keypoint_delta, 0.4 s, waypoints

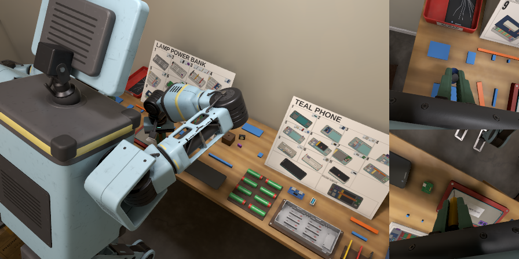R -144 984 821, -1 100 0, -100 -1 -8, 13. L -388 988 1085, 25 90 35, 81 0 -58, 10. Base. Camera 1075, -1 75 67, 100 1 0

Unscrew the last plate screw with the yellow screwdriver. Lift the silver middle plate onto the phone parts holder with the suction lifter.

R500497501487500496513500503 L500500500493500506509500494 B500500500
